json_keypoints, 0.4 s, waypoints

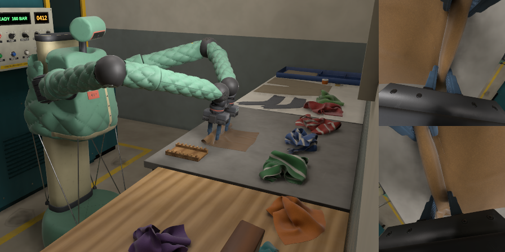R 798 55 820, -9 0 -100, 99 6 -9, 28. L 791 180 824, -9 -1 -100, -99 -6 9, 20. Base. Camera 1479 -1346 1393, -47 82 -32, 86 51 2
{"right": {"points": [808.9, 55.5, 939.2, 774.2, 53.5, 821.8, 822.2, 56.6, 817.5]}, "left": {"points": [801.1, 180.5, 943.2, 770.6, 178.4, 825.5, 810.6, 180.9, 821.9]}, "base": [0.0, 0.0, 0.000]}

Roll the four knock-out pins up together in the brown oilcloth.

{"right": {"points": [824.7, 57.1, 940.1, 778.7, 54.4, 827.2, 820.6, 57.0, 818.3]}, "left": {"points": [817.9, 182.7, 940.6, 773.4, 179.4, 827.5, 811.9, 181.8, 819.2]}}
